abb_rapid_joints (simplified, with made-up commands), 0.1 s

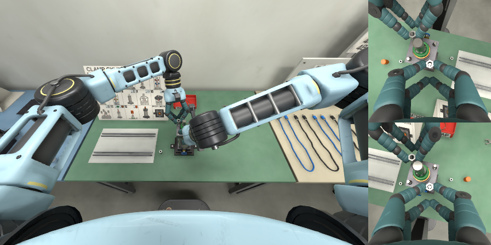R joints 106 28 -108 135 -115 75 10, 371 -27 193, 44 11 -89, 23 -97 0, 9, tips 19 -13 130, 19 13 131, -19 6 129, -19 -6 129. L joints 86 14 -90 66 112 -99 -23, 456 27 192, -45 -10 -89, -23 97 0, 9, tips 19 13 130, 19 -13 130, -19 -6 129, -19 6 129. Torso joints 781. Base. Head 0 54. Camera 128 0 620, 58 0 -81, 0 -100 0
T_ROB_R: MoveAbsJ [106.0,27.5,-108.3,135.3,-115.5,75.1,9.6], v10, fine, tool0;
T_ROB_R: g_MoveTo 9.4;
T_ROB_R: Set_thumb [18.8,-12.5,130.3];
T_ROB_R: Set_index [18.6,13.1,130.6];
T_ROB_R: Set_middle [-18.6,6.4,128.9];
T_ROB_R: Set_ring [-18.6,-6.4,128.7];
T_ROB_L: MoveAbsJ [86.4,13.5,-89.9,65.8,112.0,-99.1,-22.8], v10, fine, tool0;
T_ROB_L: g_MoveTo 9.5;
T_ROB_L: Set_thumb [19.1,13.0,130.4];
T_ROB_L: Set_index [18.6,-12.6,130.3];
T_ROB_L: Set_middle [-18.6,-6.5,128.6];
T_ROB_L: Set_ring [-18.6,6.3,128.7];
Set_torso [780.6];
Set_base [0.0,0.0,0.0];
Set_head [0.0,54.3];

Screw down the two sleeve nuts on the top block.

T_ROB_R: MoveAbsJ [107.2,37.0,-110.7,137.7,-115.5,63.7,-14.8], v400, fine, tool0;
T_ROB_R: g_MoveTo 17.6;
T_ROB_R: Set_thumb [18.8,-17.5,130.3];
T_ROB_R: Set_index [18.6,18.1,130.6];
T_ROB_R: Set_middle [-18.6,11.4,128.9];
T_ROB_R: Set_ring [-18.6,-11.4,128.7];
T_ROB_L: MoveAbsJ [85.3,23.0,-88.3,77.3,112.6,-90.2,-3.2], v500, fine, tool0;
T_ROB_L: g_MoveTo 17.0;
T_ROB_L: Set_thumb [19.1,17.0,130.4];
T_ROB_L: Set_index [18.6,-17.7,130.3];
T_ROB_L: Set_middle [-18.6,-11.5,128.6];
T_ROB_L: Set_ring [-18.6,11.3,128.7];
Set_base [0.1,0.0,0.0];
